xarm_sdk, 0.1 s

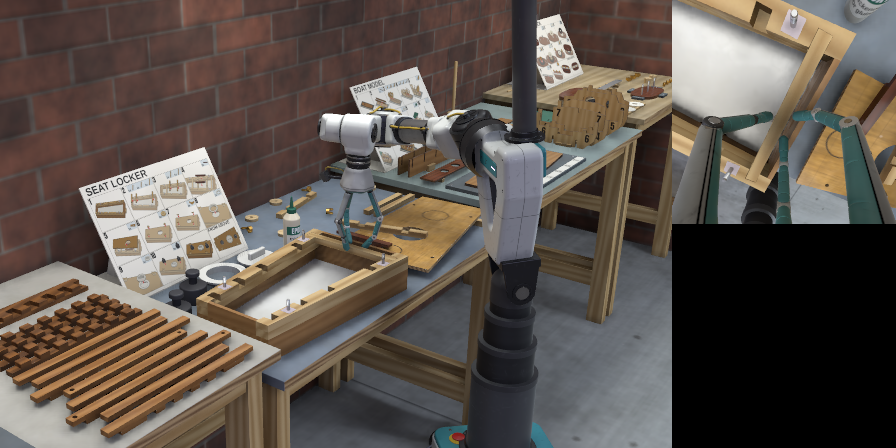R 347 -216 95, 4 2 -100, -75 -66 -5, 37, tips 0 -26 199, 21 9 198, -23 13 199. Base. Camera 700 1793 971, -14 -92 -37, -99 15 1
arm.set_servo_cartesian([347.3, -216.4, 95.0, -177.4, -0.4, -48.9])
arm.set_gripper_position(182)
arm.move_thumb(0.0, -26.0, 199.3)
arm.move_index(21.1, 9.5, 198.1)
arm.move_middle(-22.9, 12.6, 199.5)
base.move(0.0, 0.0, 0.0)

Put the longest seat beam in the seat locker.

arm.set_servo_cartesian([347.1, -218.4, 95.8, -177.5, -0.4, -49.1])
arm.set_gripper_position(216)
arm.move_thumb(0.0, -25.3, 199.5)
arm.move_index(27.9, 19.3, 201.1)
arm.move_middle(-23.5, 13.2, 199.2)
base.move(-0.2, -0.1, 0.0)
